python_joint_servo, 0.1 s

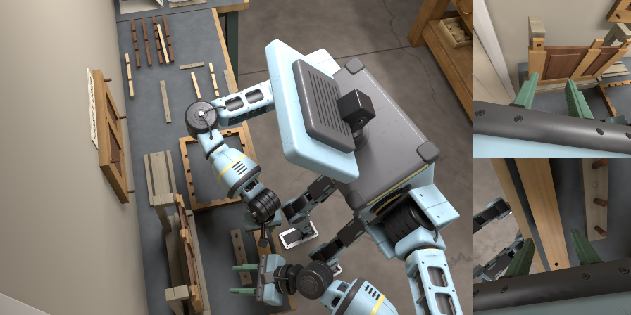R joints 115 12 -101 116 83 -80 30, 350 8 48, 1 0 -100, 96 -27 1, 58. L joints 150 62 -114 132 -119 38 -126, 515 159 279, 69 -50 -53, -59 -81 0, 44. Torso joints 411. Base. Camera 636 384 1374, -23 -43 -87, -88 47 0
right.servo_j([2.007, 0.212, -1.763, 2.021, 1.453, -1.402, 0.526])
right.gripper.move(0.058)
left.servo_j([2.610, 1.074, -1.996, 2.301, -2.074, 0.668, -2.195])
left.gripper.move(0.044)
torso.move(0.411)
base.move(0.000, 0.000, 0.000)

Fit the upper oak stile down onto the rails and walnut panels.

right.servo_j([2.000, 0.215, -1.765, 2.012, 1.459, -1.401, 0.513])
